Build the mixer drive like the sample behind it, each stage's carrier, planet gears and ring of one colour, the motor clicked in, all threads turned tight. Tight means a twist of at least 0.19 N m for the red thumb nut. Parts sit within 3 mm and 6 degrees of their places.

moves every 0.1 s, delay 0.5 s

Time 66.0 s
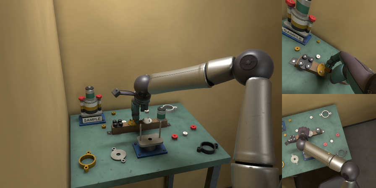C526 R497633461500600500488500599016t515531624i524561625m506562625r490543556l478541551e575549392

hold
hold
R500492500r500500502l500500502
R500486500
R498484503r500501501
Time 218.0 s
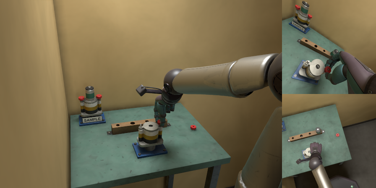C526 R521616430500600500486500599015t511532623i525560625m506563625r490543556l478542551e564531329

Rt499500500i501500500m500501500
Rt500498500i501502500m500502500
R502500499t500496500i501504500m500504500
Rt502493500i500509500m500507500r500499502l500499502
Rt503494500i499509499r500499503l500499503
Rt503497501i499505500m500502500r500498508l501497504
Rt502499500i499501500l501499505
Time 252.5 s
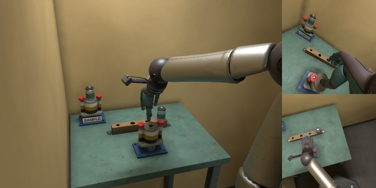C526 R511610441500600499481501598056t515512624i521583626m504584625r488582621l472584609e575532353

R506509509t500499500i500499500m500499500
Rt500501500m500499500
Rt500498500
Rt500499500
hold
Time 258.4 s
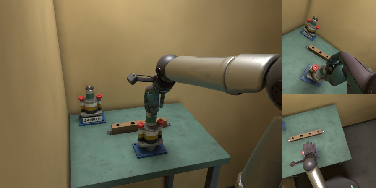C526 R511605426500600500478500598029t514526624i523570626m504571625r488564622l472566609e561532324

hold
hold
hold
Rt506532488i497478493
R502501499t507538483i497475491m501485495
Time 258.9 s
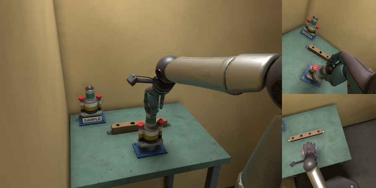C526 R511606426500600500478500598029t514526624i523570626m504571625r488564622l472566609e561532325

R502503499i498474491
R501505499t505539482
R501508499
R501510499
R502512499
R502514499
R502516499t504539482i498475492m500487496
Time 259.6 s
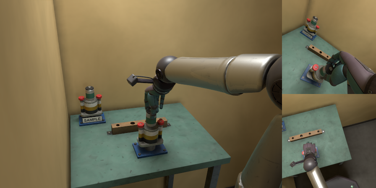C526 R511606426500600500478500598029t516527624i522571626m504571625r488564622l472566609e561532325

R502518499
R500499501500500500500
hold
hold
hold
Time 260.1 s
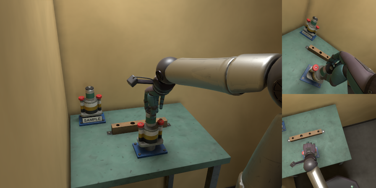C526 R511606427499600501478499598029t515528623i522571626m504572625r488564622l472566609e562531326

hold
hold
R501497500
R501495500
hold
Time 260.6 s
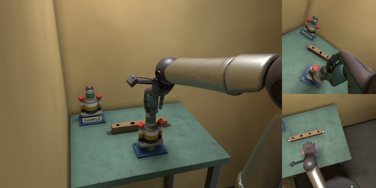C526 R511606427499600501478499598029t514529623i521573626m503573626r488564622l472566609e561532325

hold
hold
hold
R501500499499500500500
R501502500
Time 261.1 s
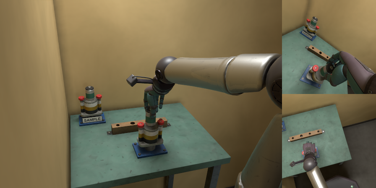C526 R511606427499600501478499598029t514529623i521573626m503573626r488564622l472566609e561532325

hold
hold
hold
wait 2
R501500499t504529488i499479494m501488496
Rt501510497i500493499m500496499
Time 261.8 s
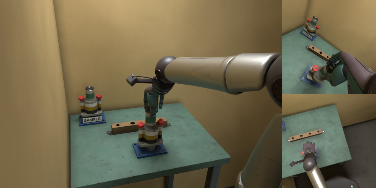C526 R511606427499600500478500598029t514529623i521573626m503573626r488564622l472566609e562531326

Rt500499500i500501500m500501500r500501500l500501500
Rt500497500i500503500m500503500r500504500l500504500
Rt500496500i500505500m500505500r500506500l500506500
Rt501488500i500507499m501508499r500512500l500513500
Rt501488501i500503499m501504499r500510500
Ri500500499m501499499
Rt500498501m500496500
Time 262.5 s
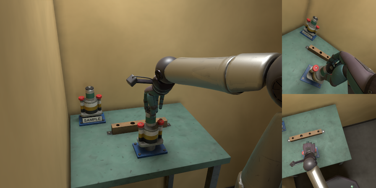C526 R511606427499600500478500598032t514527623i521574626m503575626r488565622l472567609e562531326

Ri500498500l501500500
Rt500502500
hold
Rt500501500
hold
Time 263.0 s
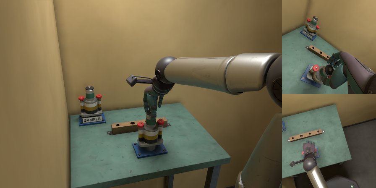C526 R511606427499600500478500598050t515514624i521579625m504580625r488577622l472580610e562531326

hold
R501493500
R501486500
R501481500
R501481500
R502487500
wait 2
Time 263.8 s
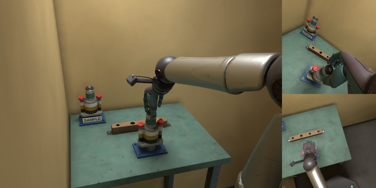C526 R511605427499600500478500598046t515516624i521577625m504577625r488578622l473580610e562532325

hold
hold
R502499499500500499500t500505500i500495500m500495500r500495500l500497500
R503499499
Rm500495500r500495500l500497500
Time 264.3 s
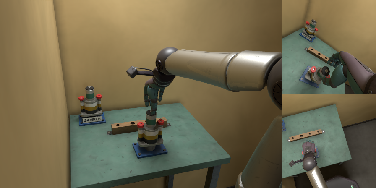C526 R511600427499600500478500598046t515516624i521577625m504577625r488578622l473580610e561532324

Rt500504500i500496500m500495500r500495500l500497500
Ri500496500m500495500r500495500l500496500
Rt500503500i500496500m500495500r500495500
Rt500504500i500496500m500495500r500495500l500496500
Ri500496500m500495500r500495500l500496500
Rt500504500i500496500m500495500r500495500l500496500
Rt500504500i500496500m500495500r500494500l500495500
